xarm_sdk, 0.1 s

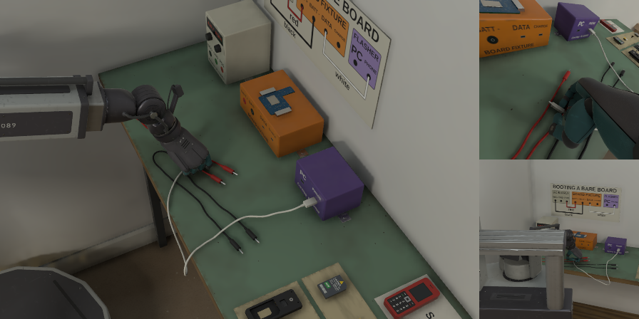R 570 -211 851, 18 33 -93, 26 -92 -28, 1, tips 17 34 104, 18 62 105, 6 36 87, -9 31 78, -19 32 71. Camera -9 -1044 1994, 44 50 -75, 74 -67 -1
arm.set_servo_cartesian([570.0, -211.4, 851.0, -163.1, -14.5, 11.4])
arm.set_gripper_position(6)
arm.move_thumb(17.1, 33.6, 104.0)
arm.move_index(18.3, 62.1, 104.6)
arm.move_middle(6.4, 36.5, 87.0)
arm.move_ring(-8.5, 31.1, 78.4)
arm.move_little(-18.6, 31.8, 70.6)

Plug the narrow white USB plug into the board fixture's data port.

arm.set_servo_cartesian([570.3, -210.6, 850.1, -163.1, -14.4, 11.4])
arm.set_gripper_position(8)
arm.move_thumb(17.0, 33.5, 104.1)
arm.move_index(18.0, 62.3, 104.5)
arm.move_middle(6.3, 36.9, 86.5)
arm.move_ring(-8.6, 31.0, 77.2)
arm.move_little(-18.1, 32.3, 71.0)
